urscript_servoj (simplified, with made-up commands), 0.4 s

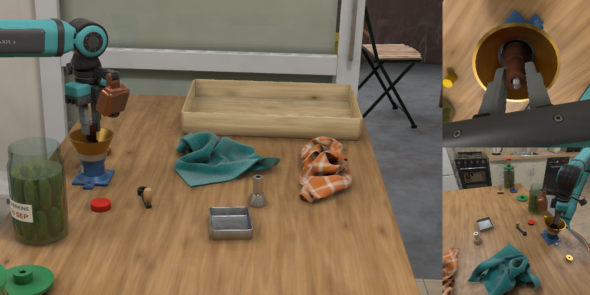R joints -47 -26 122 0 84 71, 290 241 136, 0 0 -100, 41 91 0, 24. Camera 1017 -1317 767, -23 90 -37, 97 25 1
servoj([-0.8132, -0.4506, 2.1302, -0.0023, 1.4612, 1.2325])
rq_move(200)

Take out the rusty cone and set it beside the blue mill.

servoj([-0.8128, -0.4394, 1.9642, -0.0022, 1.6155, 1.2314])
rq_move(255)
